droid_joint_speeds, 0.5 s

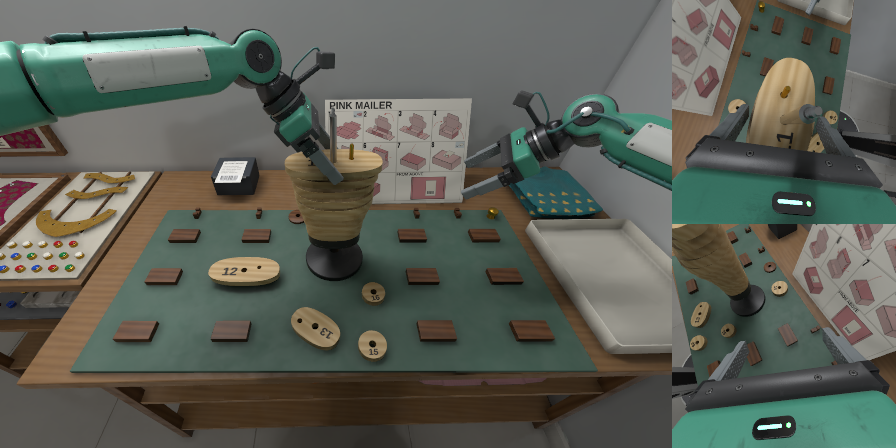R joints 91 61 -90 91 -57 58 -50, 666 -286 1029, 25 67 -70, 94 -34 1, 110. L joints 110 30 -103 90 128 -58 147, 621 7 1093, -1 -57 -82, -100 -8 6, 100. Torso joints 603. Base. Head 0 44. Camera 138 -1 1397, 72 0 -70, 0 -100 0

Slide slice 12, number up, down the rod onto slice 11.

[0.00, 0.00, 0.00, 0.00, 0.00, 0.00, 0.00, 0.00, 0.00, 0.01, 0.00, 0.00, 0.00, -0.01, -0.01, 0.09, 0.000, 0.000, 0.000, 0.000, 0.00, 0.00]
